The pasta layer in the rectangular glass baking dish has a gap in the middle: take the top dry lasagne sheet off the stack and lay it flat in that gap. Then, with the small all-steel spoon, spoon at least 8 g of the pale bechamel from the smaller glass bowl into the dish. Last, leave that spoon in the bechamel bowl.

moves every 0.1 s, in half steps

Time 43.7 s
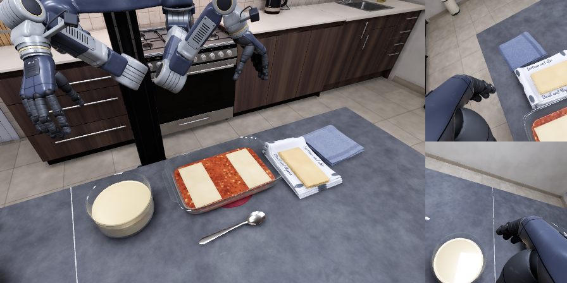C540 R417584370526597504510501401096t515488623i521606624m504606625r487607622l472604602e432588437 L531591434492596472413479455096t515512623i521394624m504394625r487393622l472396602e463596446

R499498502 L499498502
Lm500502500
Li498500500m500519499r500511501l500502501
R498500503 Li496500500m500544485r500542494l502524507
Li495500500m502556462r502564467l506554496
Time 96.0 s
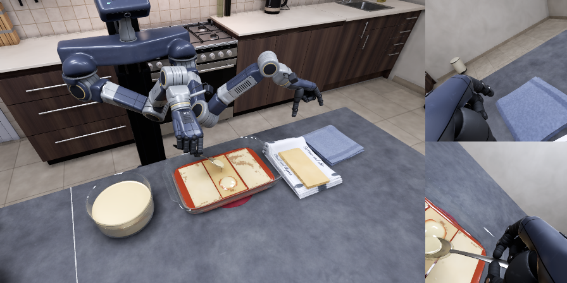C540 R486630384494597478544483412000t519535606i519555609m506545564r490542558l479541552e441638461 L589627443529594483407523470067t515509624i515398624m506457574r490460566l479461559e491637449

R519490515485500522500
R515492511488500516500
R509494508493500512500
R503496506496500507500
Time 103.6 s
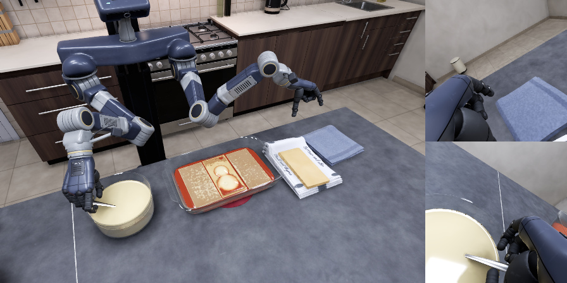C540 R420645350509599487515486402016t517525606i517569608m506543574r490540566l478539559e428649436 L588627443529594483407523470067t515509624i515398624m506457574r490460566l479461559e491637449

R501462503t497486508i498515509
R502446504t498488508
R504434505
R503430506497498501500t500496502
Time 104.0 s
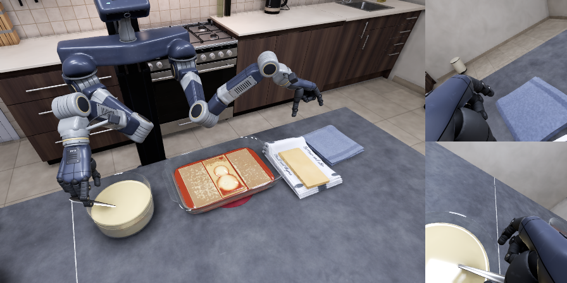C540 R421633350508599486515485402038t515510615i515584616m506543574r490540566l478539559e428642433 L588627443529594483407523470067t515509624i515398624m506457574r490460566l479461559e491637449

R492428509495494501500e505454487
R479426513490492501500
R464426519484490500500
R453426522479486500500
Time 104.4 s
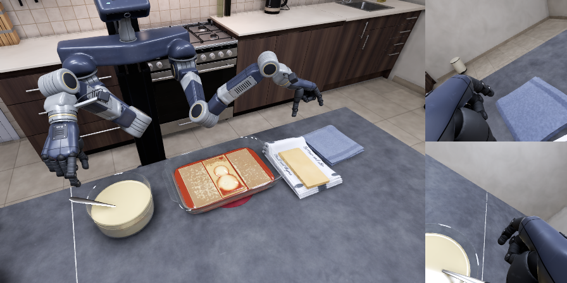C540 R418619353509598480521478405040t515509615i515584616m506543574r490540566l478539559e429633430 L588627443529594483407523470067t515509624i515398624m506457574r490460566l479461559e491637449

R456436521481486501500
R462448518484488500500
R474464513488492500500
R483478509493496500500
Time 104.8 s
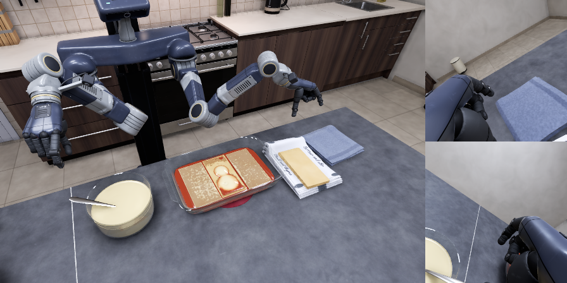C540 R410607356510594468529466411040t515509615i515584616m506543574r490540566l478539559e427628427 L588627443529594483407523470067t515509624i515398624m506457574r490460566l479461559e491637449

R491490504
hold
hold
hold
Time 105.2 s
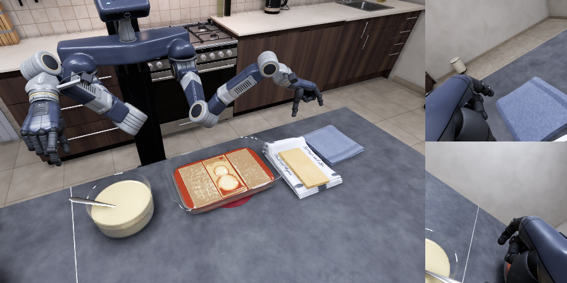C540 R409606356510594467529466411040t515509615i515584616m506543574r490540566l478539559e427627426 L588627443529594483407523470067t515509624i515398624m506457574r490460566l479461559e491637449

hold
hold
hold
hold
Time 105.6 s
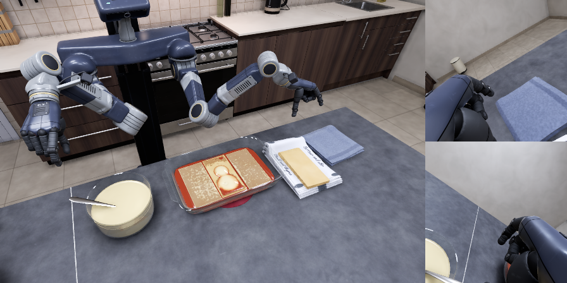C540 R409606356510594467529466411040t515509615i515584616m506543574r490540566l478539559e427627426 L588627443529594483407523470067t515509624i515398624m506457574r490460566l479461559e491637449

hold
hold
hold
hold
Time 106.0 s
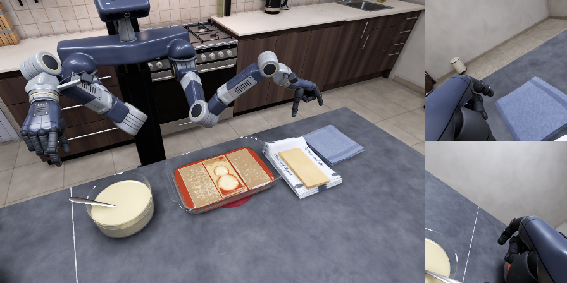C540 R409606356510594467529466411040t515509615i515584616m506543574r490540566l478539559e427627426 L588627443529594483407523470067t515509624i515398624m506457574r490460566l479461559e491637449

hold
hold
hold
hold
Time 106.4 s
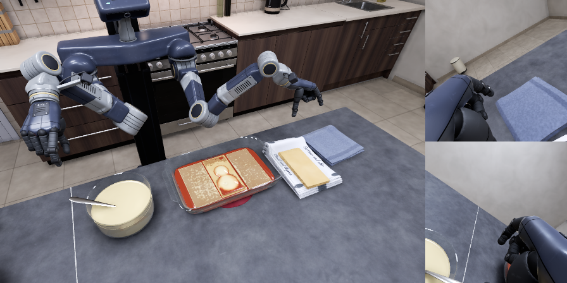C540 R409606356510594467529466411040t515509615i515584616m506543574r490540566l478539559e427627426 L588627443529594483407523470067t515509624i515398624m506457574r490460566l479461559e491637449

done
